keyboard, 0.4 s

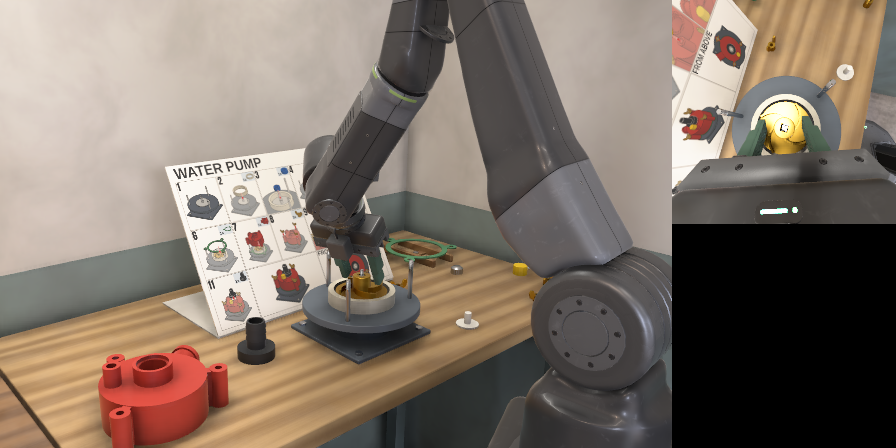R 48 378 1010, 24 87 43, 87 0 -49, 50. Base. Camera 484, 0 28 96, 100 -1 0

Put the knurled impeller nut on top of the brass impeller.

> d31 r29 w39 q1
